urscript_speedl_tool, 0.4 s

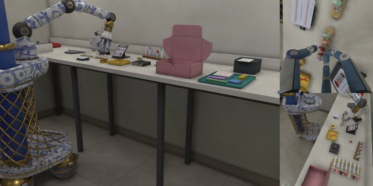R -274 300 1980, -24 95 -18, 73 30 61, 19, tips 0 -35 146, 8 4 147, -7 4 147. Base. Camera 1153, 0 30 95, 100 1 0

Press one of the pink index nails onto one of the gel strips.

speedl(in_tool([-0.001, 0.002, 0.000, 0.01, 0.00, 0.00]), a=5)
rq_move(223)
set_thumb([0.000, 0.000, 0.000])
set_index([0.000, 0.000, 0.000])
set_middle([0.000, 0.000, 0.000])
set_base([0.000, 0.000, 0.000])
